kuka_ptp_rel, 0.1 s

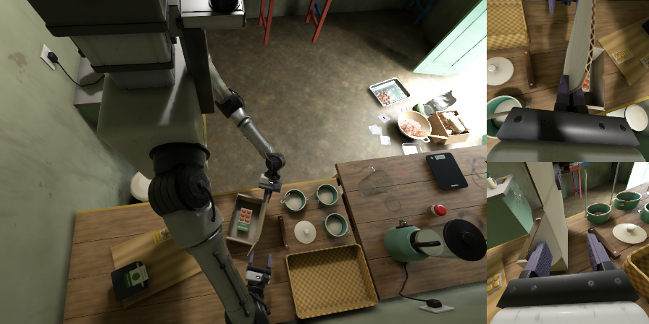R joints 37 56 -127 64 -143 -77 4, 253 -386 160, 31 93 -17, 95 -31 0, 61. L joints 19 5 -62 79 -110 55 -70, 305 -159 199, -27 -77 -57, -94 33 1, 3. Torso joints 652. Base. Camera 140 -373 1192, 8 37 -93, 99 -11 4

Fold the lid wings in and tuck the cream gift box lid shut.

R: PTP_REL {A1 -0.15, A2 0.16, A3 0.15, A4 1.81, A5 0.15, A6 1.35, A7 -1.14}
R: GRIP(61.3)
L: GRIP(0.0)
